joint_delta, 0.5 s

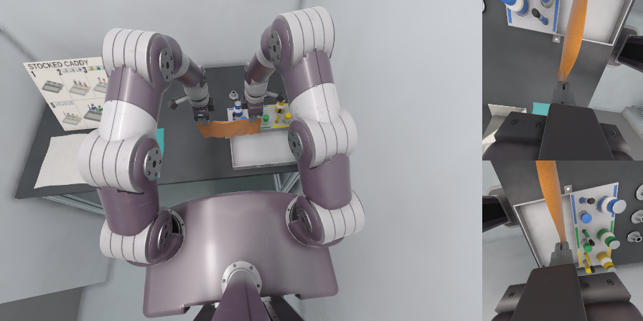R joints -12 47 0 102 1 31 -79, 477 -98 183, -1 1 -100, 100 0 -1, 2. L joints -14 37 21 88 0 34 -77, 480 86 185, 0 0 -100, -100 1 0, 2. Torso joints 809. Base. Head -6 66. Camera 3 -6 861, 40 -4 -91, -10 -100 0

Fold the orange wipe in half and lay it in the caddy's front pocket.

R611489511507493494395498 L401552473428505545595499 B500500500
